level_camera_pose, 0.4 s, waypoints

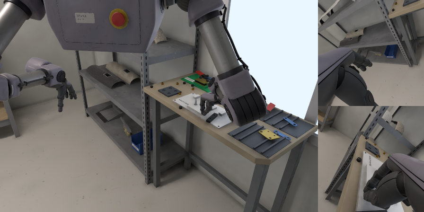R 214 595 1001, -10 97 21, -38 -24 89, 0, tips 15 40 124, 21 49 125, 5 56 125, -12 43 55, -28 40 51. L -406 512 942, 0 100 0, -15 0 -99, 96, tips 15 12 123, 26 -105 124, 5 -106 125, -16 -106 122, -40 -102 103. Base. Camera 628, 0 49 87, 100 0 0
R554649500490597521462476589000t500500500i500500500m500500500r500500500l500500500 L399628485500600500485500401096t500500500i500500500m500500500r500500500l500500500 B500500500

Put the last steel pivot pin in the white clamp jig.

R554651500488598513461483590000t502513495i500495498m500490495 L399628486
